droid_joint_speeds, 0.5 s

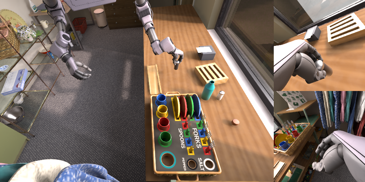R joints -59 3 139 40 -40 15, 177 -156 273, 9 72 -69, 96 -25 -14, 26, tips 15 26 125, 22 67 125, 5 67 125, -13 68 122, -33 68 109. L joints -30 17 100 -19 -85 117, 182 471 140, 0 0 -100, 28 -96 0, 25, tips 15 -28 124, 22 -67 125, 5 -68 125, -11 -40 58, -27 -38 54. Torso joints 712. Base. Camera 913 -26 851, -63 14 -77, 32 94 -9

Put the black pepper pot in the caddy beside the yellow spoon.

[0.00, 0.00, 0.00, 0.00, 0.00, 0.00, 0.73, 0.000, 0.000, 0.000, 0.000, 0.000, 0.000, 0.000, 0.000, 0.000, 0.000, 0.000, 0.000, 0.000, 0.000, 0.000, -0.22, 0.37, 0.76, 0.31, -0.60, 0.08, 0.90, 0.000, 0.000, 0.000, 0.000, 0.000, 0.000, 0.000, 0.000, 0.000, 0.000, 0.000, 0.000, 0.000, -0.002, -0.003, 0.000, 0.000, 0.000, 0.000]
